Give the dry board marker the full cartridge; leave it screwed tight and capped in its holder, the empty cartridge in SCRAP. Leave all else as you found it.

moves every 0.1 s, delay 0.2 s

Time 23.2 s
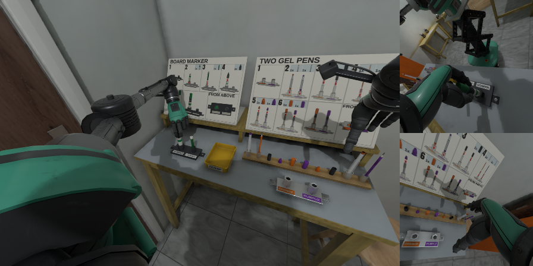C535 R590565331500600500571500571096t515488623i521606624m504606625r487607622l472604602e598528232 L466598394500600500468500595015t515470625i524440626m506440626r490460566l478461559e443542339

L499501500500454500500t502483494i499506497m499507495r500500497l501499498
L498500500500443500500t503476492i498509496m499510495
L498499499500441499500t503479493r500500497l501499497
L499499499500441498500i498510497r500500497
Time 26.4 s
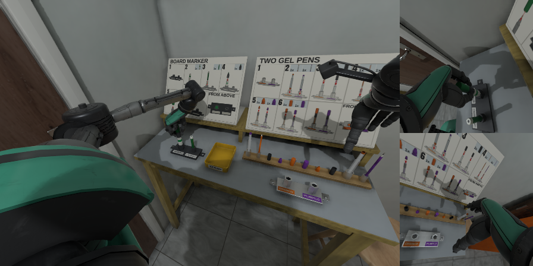C535 R590565331500600500571500571096t515488623i521606624m504606625r487607622l472604602e598528232 L466597393500600501600500492013t516468624i524440626m506440625r489457556l478458550e429544334

L500499500500508500500t500501500i500499500
L500500500500527500500t500501500i500498500m500498500
L499500499500546500500t500502500i500498500m500498500
L499500498500556500500t500504500i500495500m500495500r500500501l500500501
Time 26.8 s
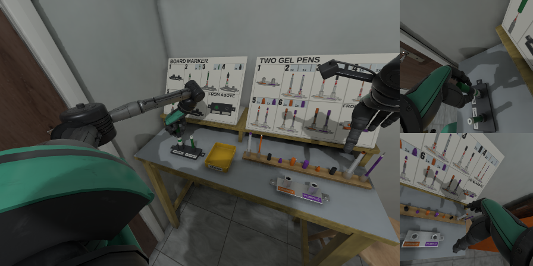C535 R590565331500600500571500571096t515488623i521606624m504606625r487607622l472604602e598528231 L466597394500600500597500474017t516470624i524438626m507439626r489457556l478458550e425543332

L499499498500558500500t500505500i500495500m500494500r500501502
L499499499500558500500t500502500r500502506l501502505
L500500499500558499500m500498500r500501504l502503505
L500500499500555499500l501502505e472484468
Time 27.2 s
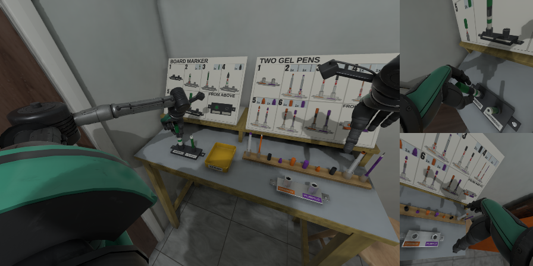C535 R590565331500600500571500571096t515488623i521606624m504606625r487607622l472604602e598528232 L466597393500600499546500411026t516474624i524433625m507433626r490458558l477459552e409535321

L499499499501552499500r501502503l500500503
L498498500501547498500t499500500r501502504l500499503
L498500501500541499500l501500502
L499499502501537499500r500500502
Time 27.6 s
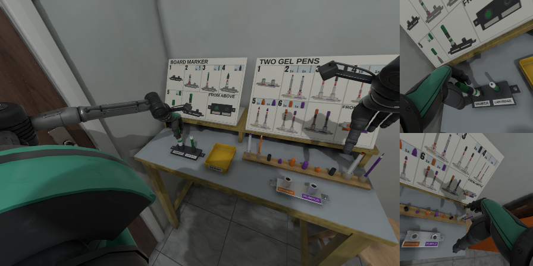C535 R591566331500600500571500571096t515488623i521606624m504606625r487607622l472604602e598528232 L466598393499600499471499404026t516474624i524433625m507432626r490461563l478460558e401530310

L499499502501536499500l500500501
L499499501500536499500r500499501l500500501
L500499501500537499500
L500499501500541500500
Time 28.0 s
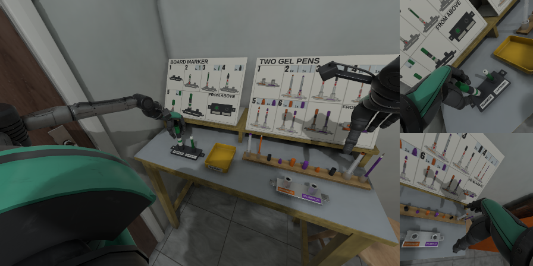C535 R591566331500600500571500571096t515488623i521606624m504606625r487607622l472604602e598528232 L466598393499600499426499433026t515474624i524433625m507432626r490461565l479461559e401531311

L500500501500548500500
L500500501500553500500
L501500501500557500500
L501500500500558501500
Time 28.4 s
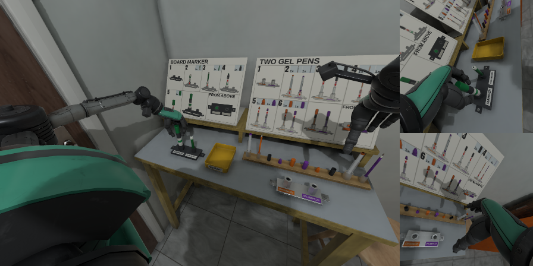C535 R591565331500600500571499571096t515488623i521606624m504606625r487607622l472604602e598528232 L466598394500600500400500495026t515474624i524433625m507432626r491460566l479461560e409536320

L501500500500559501500
L500499500500559501500
L501499500500558502500
L501499499500549502500
